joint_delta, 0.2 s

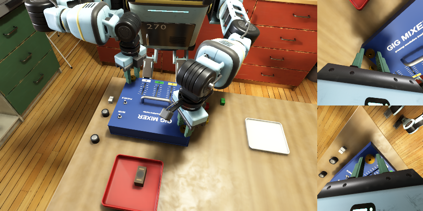R joints 129 36 -90 117 -82 92 -152, 437 -125 909, -1 -2 -100, -80 60 0, 35. L joints 122 3 -78 42 82 -98 156, 663 69 911, -1 -1 -100, -89 -46 1, 35. Torso joints 339. Base. Camera 1014 -5 1420, -65 -2 -76, -5 100 2

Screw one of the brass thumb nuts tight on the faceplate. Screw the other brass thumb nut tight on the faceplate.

R492500507498497506393500 L496500508499492499609500 B500500500
